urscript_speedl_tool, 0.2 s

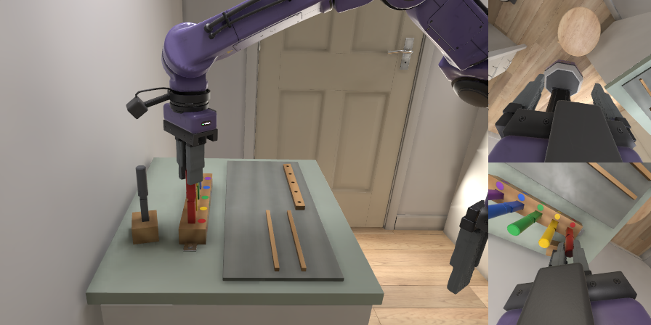R -88 288 601, -1 100 0, 65 1 -76, 17. L 260 255 259, 0 100 0, -58 0 82, 94. Camera 421, 1 40 92, 100 -3 0

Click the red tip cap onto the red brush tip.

speedl(in_tool([0.000, 0.000, -0.022, 0.00, 0.00, 0.00]), a=5) # right
rq_move(255) # right
speedl(in_tool([0.000, 0.000, 0.000, 0.00, 0.00, 0.00]), a=5) # left
rq_move(0) # left
